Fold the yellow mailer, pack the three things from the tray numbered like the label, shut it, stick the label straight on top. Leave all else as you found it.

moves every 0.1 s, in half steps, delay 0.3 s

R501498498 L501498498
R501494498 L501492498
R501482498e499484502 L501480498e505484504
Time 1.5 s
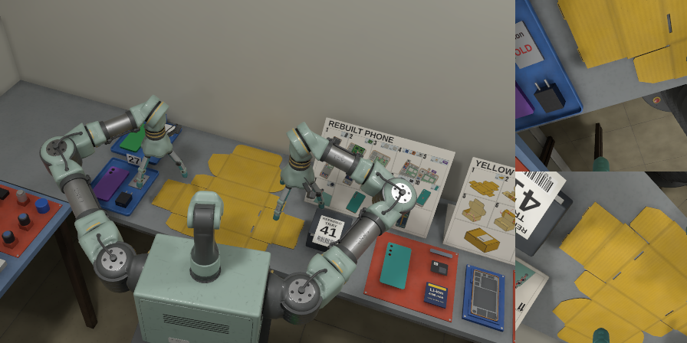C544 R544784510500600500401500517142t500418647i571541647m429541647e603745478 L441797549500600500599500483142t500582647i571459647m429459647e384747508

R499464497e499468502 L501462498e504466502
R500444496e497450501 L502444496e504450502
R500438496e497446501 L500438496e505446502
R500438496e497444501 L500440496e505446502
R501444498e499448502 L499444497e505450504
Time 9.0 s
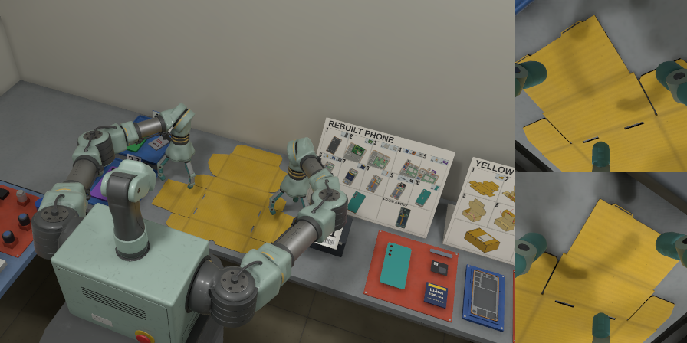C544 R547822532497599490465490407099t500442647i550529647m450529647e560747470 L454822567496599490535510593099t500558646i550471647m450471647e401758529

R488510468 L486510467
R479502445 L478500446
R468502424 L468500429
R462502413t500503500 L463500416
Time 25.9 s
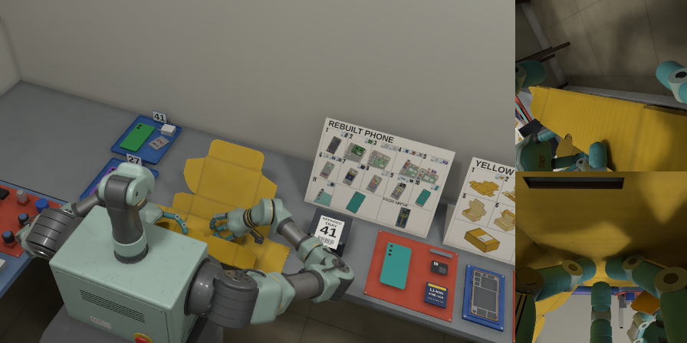C544 R488831518433570525437465431012t500486645i512506646m487508646e566787445 L453827499562572468427568510100t500558646i550471646m451469646e360808486

Rt500480507i519507506 L461540450521510453500m498503500
Rt500496502i501500501m503498499 L472546465531510459500m500502500
Rt500502500i495497498m506496497 L482548481544508465500m501501500
Rt500502499i494496497 L490550489550508472500m503500500
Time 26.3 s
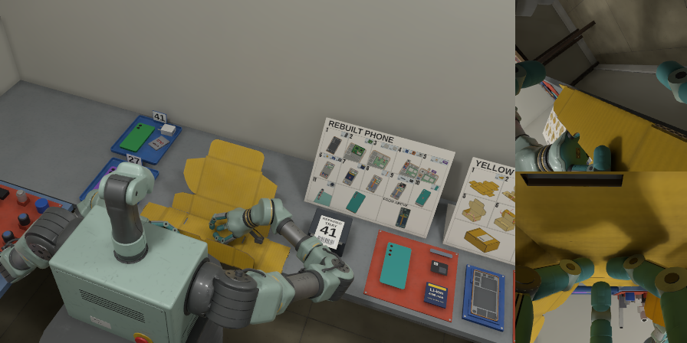C544 R488831518433570525437465431014t500485645i513506646m487508646e566786445 L449828493576558472446581521103t500558646i550471646m445470646e349811465

Rt500500501i497496498 L494538493542506479500m504499500
Rm501500500 Lm504499500
Ri502499501m500501501
Rt500495503i503500501m499501501 L499500497m502500500
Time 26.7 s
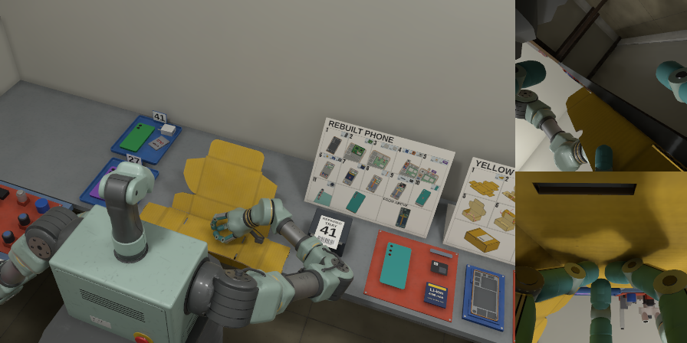C544 R488832519434570526437465431004t500490642i508506644m491505644e566787445 L444836488588542477470585543103t500558646i550471646m445472646e345812449

Rt500494504i504501502m498501501
Ri505501502m498501501
Rm498501501
Rt500493504i505502503m498501501
Ri505502503m498501501 L501496498
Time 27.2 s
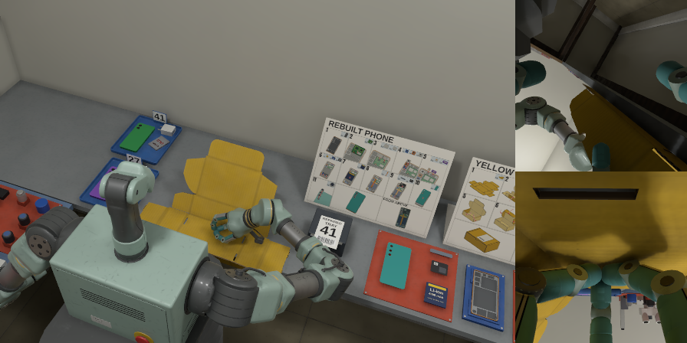C544 R488832519434570526436466431002t500492642i507505643m490505645e566787445 L444839487589541480475581552100t500558646i550471646m449471646e345813446

Ri506502503 L502496496
hold
Rm499501500
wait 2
Rt500493504 L488490501494496513500t500499500i498501500m502501500
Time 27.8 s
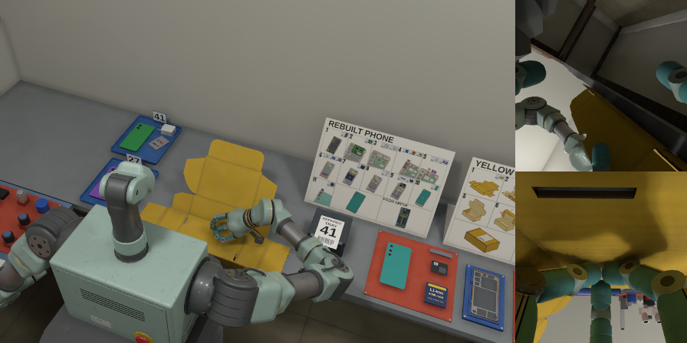C544 R488832519434570526436466431005t500491642i507506644m488507646e566787445 L444839487589541480475581552100t500558646i550471646m449471646e345813446

L474482504490492526500t500495500i493504500m507504500
L464474508487490538500t500497500i498501500m503502500
L462474507487490540500t500496500i495503500m505503500
L463474510487490540500t500491500i489506500m511506500
L464476508487488540500t500498500i499501500m501501500
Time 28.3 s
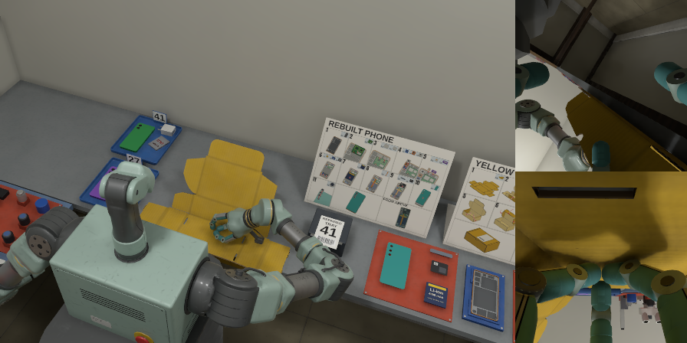C544 R488832519434570526436465431006t500491642i507506644m487507646e566787445 L442838487587545481469581550096t500557646i548472646m452472646e343811447

L463474510487488540500t500498500i498501500m502501500
L462476507486488542500t500501500i503498500m497498500
L462476507484490541500
L466476511486490542500m499499500
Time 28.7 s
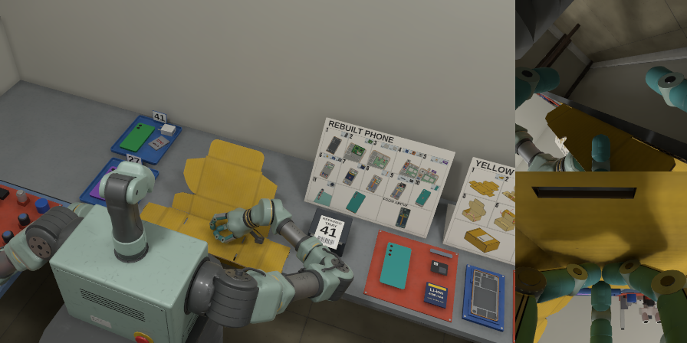C544 R488832519434570526436465431006t500491642i507506644m487507646e566787445 L435834489574565482445574540081t500550646i541476647m459476646e338805454

L487478529495492540500
L509482548504496539500t500499500i499501500m501501500
L530484561513500541500i499500500
L540486562514500541500
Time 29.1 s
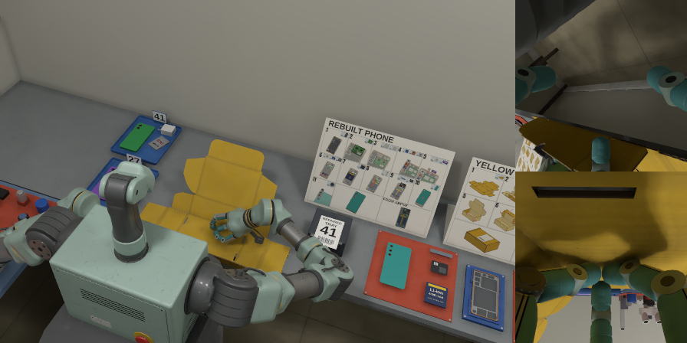C544 R488832519434570526436466431006t500491642i507506644m487507646e566787445 L428831491558579480427561530084t500550646i543475647m457475646e335799465

L555486549515500540500t500499500i499500500
L571490532514500537500i499501500m501500500
L585492510515500535500t500498500m500499500e632474622
L591496492513500534500t500499500m499499500e637462616
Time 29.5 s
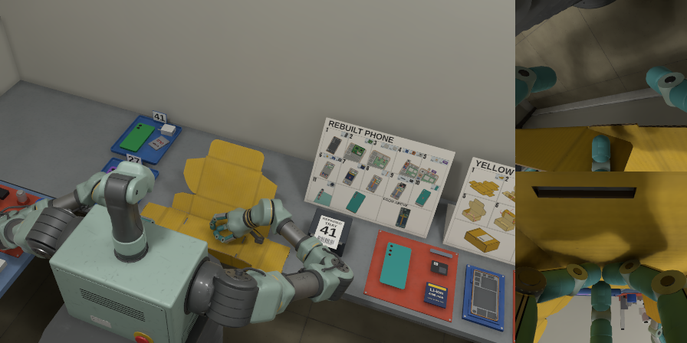C544 R488832519434570526436466431006t500491642i507506644m487507646e566787445 L431829499540590485416543532082t500550646i543475647m459476646e344796485

L585502477511502529500e629456599
L567506473509502524500m498498500e609456575
L515500491506502516500e543444552
L460492521505500513500m499497500e476426535
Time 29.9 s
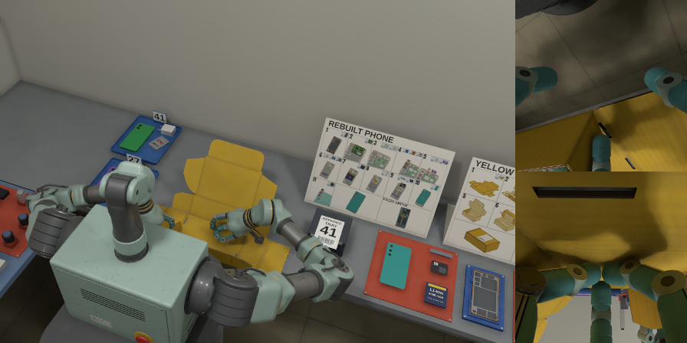C544 R488832519434570526436465431006t500491642i507506644m487507646e566787445 L445829503518598493408519534079t500548646i542476647m459478646e365793505

L425484554502500510500m500497500e429424516
L421484574503500508500
L434486593503500508500m501500500
L450490607503500508500m501501500
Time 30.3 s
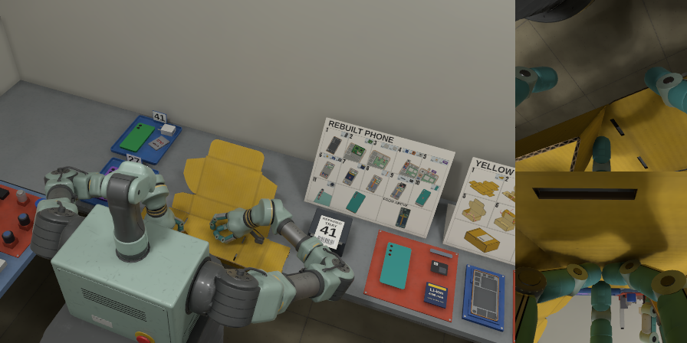C544 R488832519433570526437465431006t500491642i507506644m487507646e566787445 L447829503508600497407508535081t500548646i542476647m457476646e376784516

L466492616503500508500
L480496618503500508500
L502498619
L519502618
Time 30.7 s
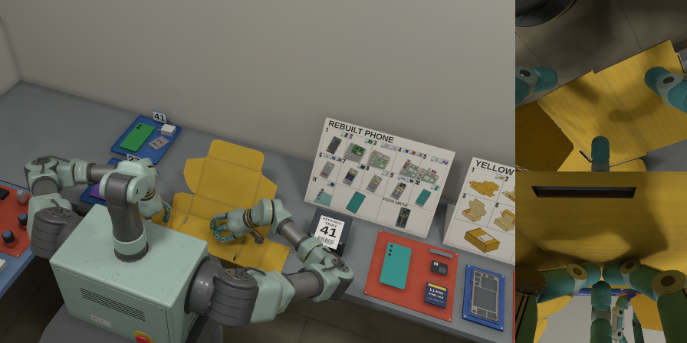C544 R488832519434570526436466431006t500491642i507506644m487507646e566787445 L436827519503600499406503535081t500548646i542476647m458475646e365774516

L535504618
L541504610
L541504571500500496500
L541500525499500493500t500501500i501500500m499500500
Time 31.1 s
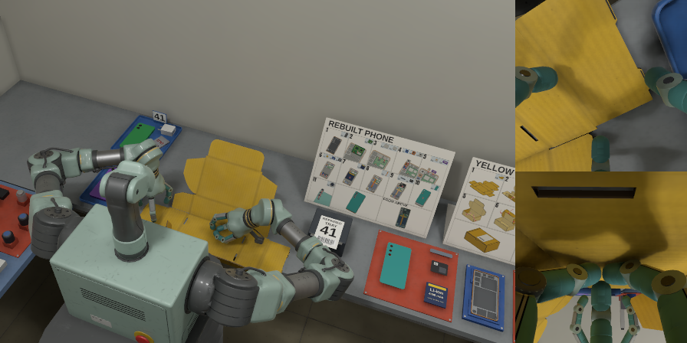C544 R488832519434570526436465431006t500491642i507506644m487507646e566787445 L436827539500600499406500535081t500548646i542476647m458475646e367769519

L540500489498500490500
L536500472498500490500t500503500i503498500m497499500
L514498454500500496500
L490494434502500501500t500504500i503498500m497498500
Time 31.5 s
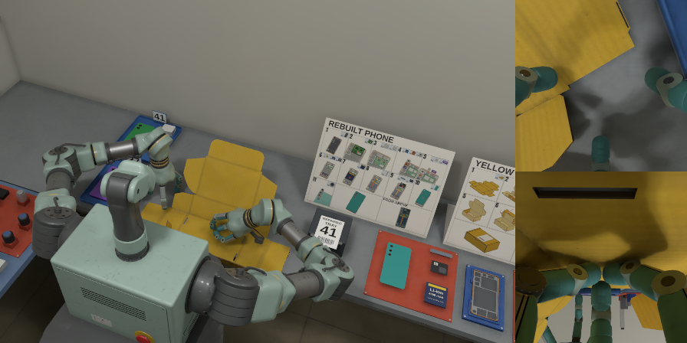C544 R488832519434570526437465431006t500491642i507506644m487507646e566787445 L443828550503600498406503535081t500549646i542476647m458475646e377769522

L471490419502500505500m497498500
L465490412503500508500t500504500i503498500m497498500
L477492415501500507500i503498500m498498500
L497494424501500507500t500503500i504498500m498498500
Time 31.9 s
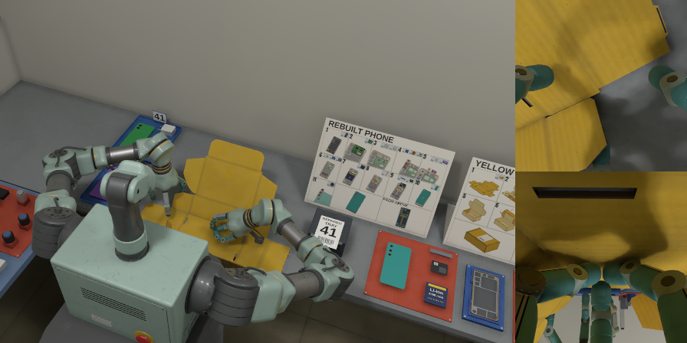C544 R488832519434570526437465431006t500491642i507506644m487507646e566787445 L445828543505600499407505535088t500552646i545474647m455474646e376771522

L531498441t500502500m499498500
L559502456t500504500i503498500m497497500
L567506468i503498500m497497500e567508517
L561508477t500503500i503498500m497496500e561504514
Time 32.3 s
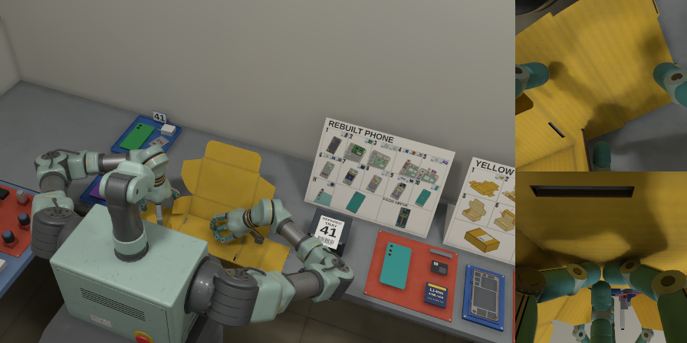C544 R488832519434570526436466431006t500491643i507506644m487507646e566787445 L442827529501600500406501535097t500556647i548472647m450472646e371771520

L550510481t500503500i504497500m496496500e552498512
L548510482t500503500i504497500m496496500e550496511
L545512483t500504500i506495499m495495500e549498509
L543510482i506495499m495495500
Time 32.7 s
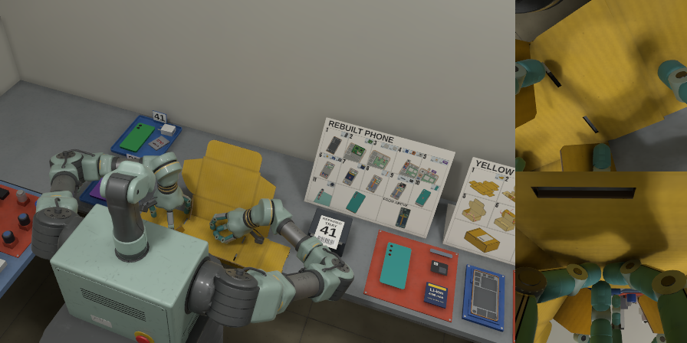C544 R488832519434570526437465431006t500491643i507506644m487507646e566787445 L452828524500600500406500535104t500560647i552471647m447470647e381773522

L530508487m496495500
Lt500498500i500499500m501500500
L496494500t500494500i494503500m504503500
L480486504t500489500i487507501m511507501
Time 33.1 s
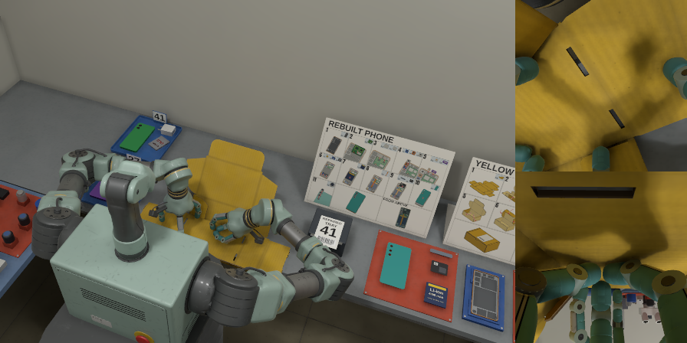C544 R488832519434570526437465431006t500491643i507506644m487507646e566787445 L459830521500600500406500535113t500564647i556468647m443467647e388772524

L465478510500500496500t500482500i479513500m520513500
L451472516498500490500t500483499i480513499m520513499
L426464524494500480500i485509498m515509498
L405460526489500471500t500512500i512493500m489494499
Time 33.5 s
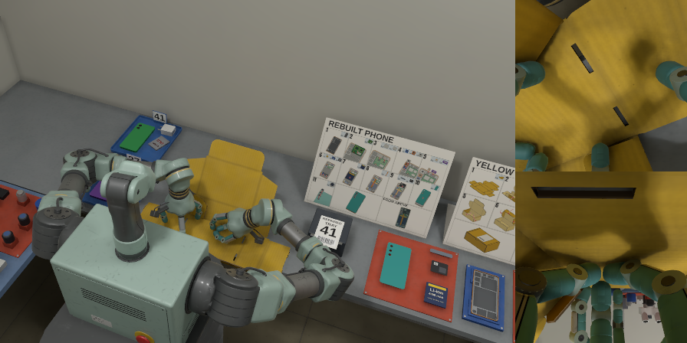C544 R488832519434570526437465431006t500491643i507506644m487507646e566787445 L459830521500600500406500535102t500558647i550470647m448469647e389772524

L402468518486496463500t500515501
L415482504483492460500t500500501i505497500m496498500
L432496489484488458500t500501500i504498500m497498500
L440504482484486458500i502499500
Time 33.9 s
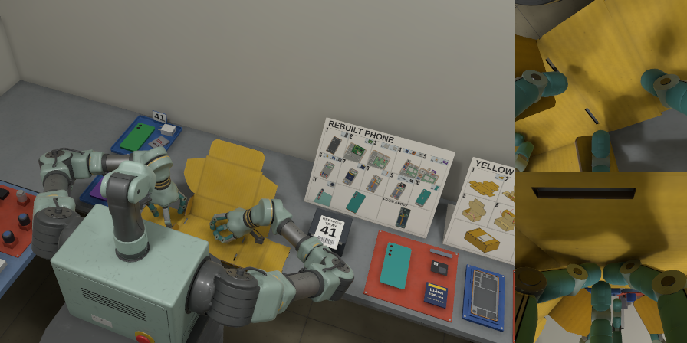C544 R488832519433570526437465431006t500491643i507506644m487507646e566787445 L447824525512599496407513535078t500550647i539477647m460477647e374771521

L442510478484484458500
L441512476484484458500t500500499i500500499m499500500
L442512474484486458500t500499500
L442512474484486458500t500497500i498501500m502501500
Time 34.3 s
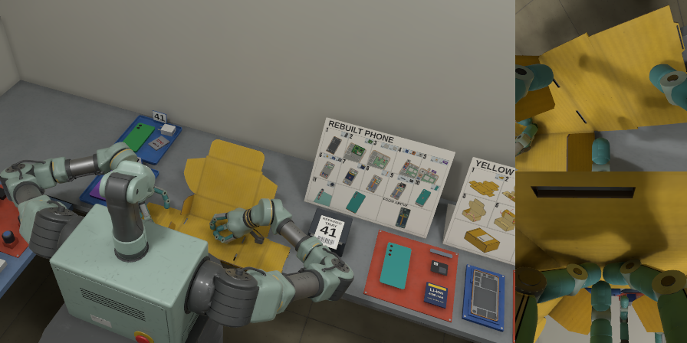C544 R488832519434570526437465431006t500491643i507506644m487507646e566787445 L436823524536592488411538526090t500553647i546474647m455474647e351773509

L443512475484486458500t500496500i495503500m505503500
L443514475484484458500t500497500i498501500m503501500
L443514475484484458500t500496500i495503500m505503500
L443514475484484458500t500499500i499500500m501500500
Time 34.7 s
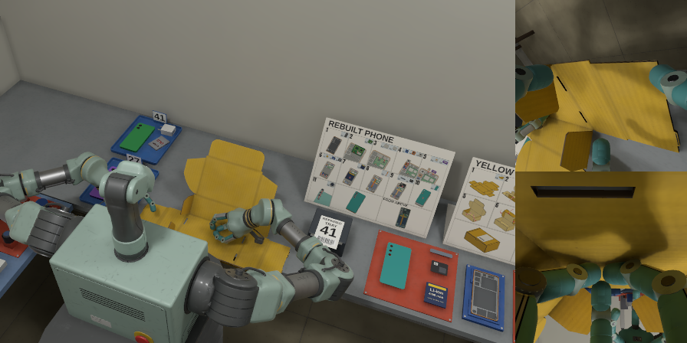C544 R488832519434570526436465431006t500491643i507506644m487507646e566787445 L427825519559579484422561514087t500552647i545474646m455474647e334773493

L447516476484486458500t500499500
L451520478485486460500i499501500m501501500
L461538485488488468500t500499500i500501500m501501500
L471554491492492479500t500497500i498501500m502501500
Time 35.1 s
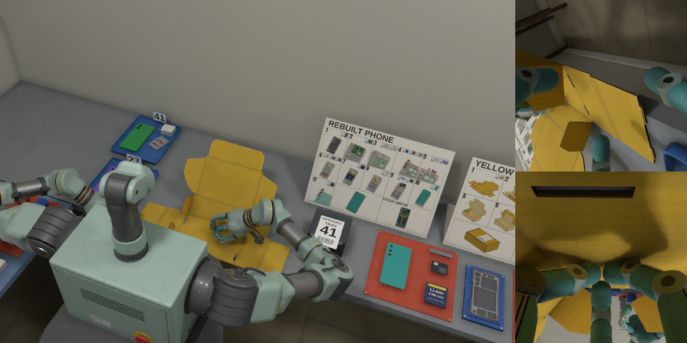C544 R488832519434570526436465431006t500491643i507506644m487507646e566787445 L417827515577561483438579501079t500548647i541476646m459476647e324768481

L488572497t500496500i495503500m505503500
L503574499i498501500m502501500
L526556492t500497500i496502500m504502500
L541530486t500499500i500499500m500500499
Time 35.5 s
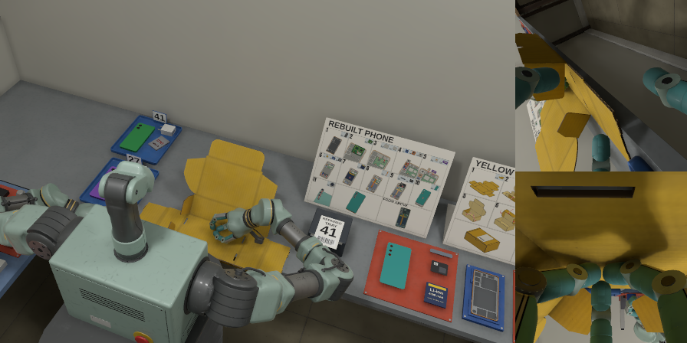C544 R488832519434570526436466431006t500491643i507506644m487507646e566787445 L411833513588545485453588492076t500546647i540477646m460477647e321770475

L540510485i501500500m499500500
hold
Li501500500
Lm498499500
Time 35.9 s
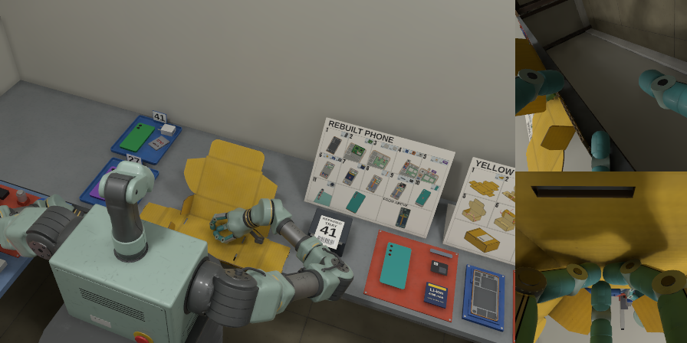C544 R488832519434570526436465431006t500491643i507506644m487507646e566787445 L415843512588545485454588492070t500544647i537478646m464479646e325780474

hold
L503492499
L504462500502504501500m497498500
L511430500502508501500
L523408502511518500500
L538412499518526499500m498498500
